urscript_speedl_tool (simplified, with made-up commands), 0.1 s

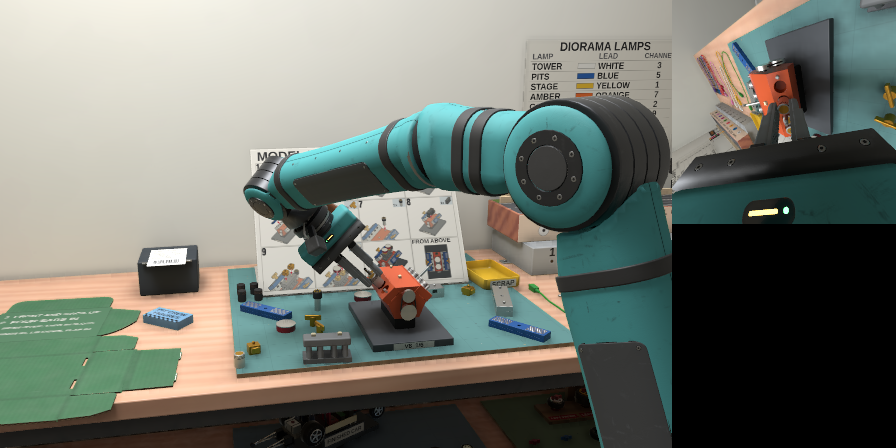R 56 358 1060, 69 71 13, -70 71 -14, 15. Camera 473, 0 24 97, 100 1 0

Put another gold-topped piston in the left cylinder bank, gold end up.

speedl(in_tool([0.001, 0.000, 0.015, 0.00, 0.00, 0.00]), a=5)
rq_move(235)
